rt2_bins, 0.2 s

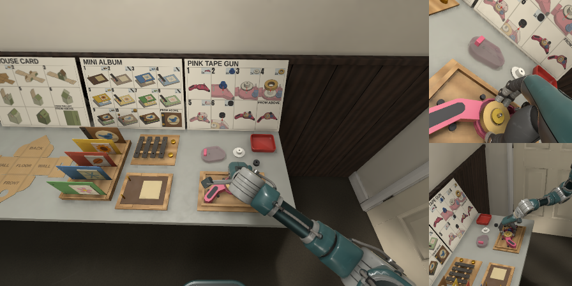R 452 -69 34, 0 0 -100, 100 -2 0, 48, tips 15 14 124, 24 77 125, 6 78 125, -10 40 65, -21 39 58. Base. Head 0 52. Camera 128 -3 685, 62 0 -79, 0 -100 0

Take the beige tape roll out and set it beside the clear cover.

0 128 128 129 128 128 128 169 128 129 128 128 126 128 128 126 128 128 128 127 128 128 128 128 128 128 128 128
